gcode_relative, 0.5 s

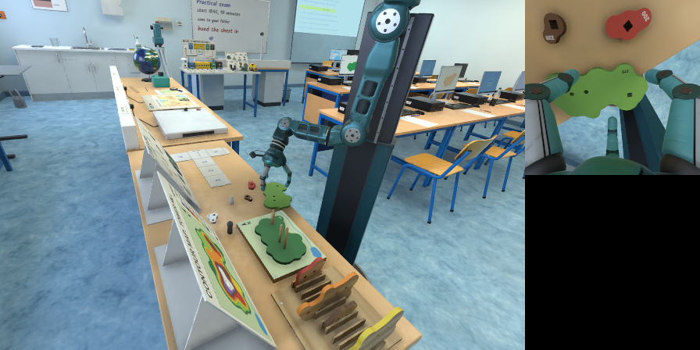R 173 -284 847, 0 1 -100, -99 10 0, 108, tips 0 -62 152, 53 31 152, -54 31 153. Base. Camera 1022 147 1407, -76 -43 -49, -53 85 7

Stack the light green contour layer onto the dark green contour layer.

G91 G1 X-0.4 Y0.4 Z-25.0 A0.0 B0.0 C0.0 S101.3
M100 (thumb) 0.0 3.7 0.2
M100 (index) -3.4 -2.2 0.0
M100 (middle) 1.5 -1.1 0.8
